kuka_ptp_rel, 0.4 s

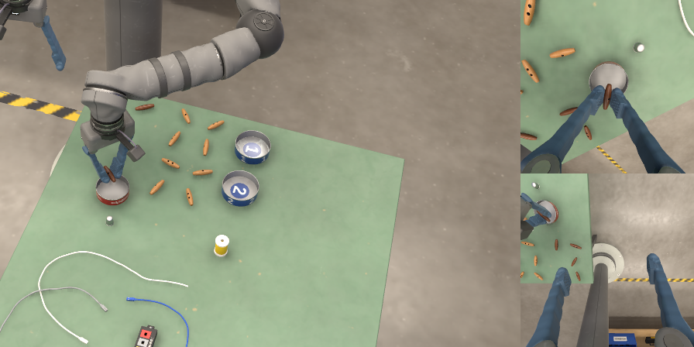R joints 101 40 -89 111 -118 117 -147, 469 -147 1060, 0 0 -100, 0 -100 0, 124. L joints 75 15 -84 77 109 -107 131, 577 31 857, 1 0 -100, 58 -81 0, 10. Camera 1635 230 2300, -60 6 -79, -5 99 12

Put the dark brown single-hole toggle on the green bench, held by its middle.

L: PTP_REL {A1 -3.06, A2 -1.28, A3 -1.76, A4 5.70, A5 -3.55, A6 1.24, A7 6.69}
L: GRIP(7.2)
